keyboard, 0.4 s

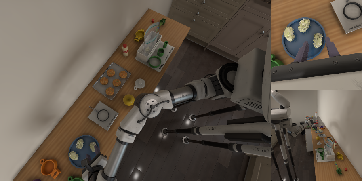R -201 712 -102, -42 76 50, 68 -10 72, 46. Base. Camera 1700, 3 95 32, 100 -3 0

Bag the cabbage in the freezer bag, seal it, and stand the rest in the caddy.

> a10 f34 w13 e2 x4
